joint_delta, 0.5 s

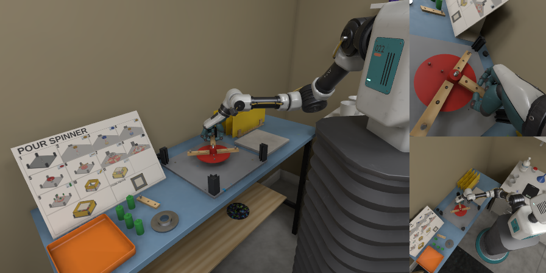R joints -2 43 98 42 -57 3, 445 -444 76, 0 0 -100, 100 5 0, 9, tips 18 30 107, 18 63 108, 6 45 63, -10 43 56, -22 42 51. Torso joints 441. Base. Camera 440 525 573, 4 -90 -44, -100 -2 -5

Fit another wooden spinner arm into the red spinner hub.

R500496494497507499491t500506497i501492496m500500500r500499500l501499500 B500500500
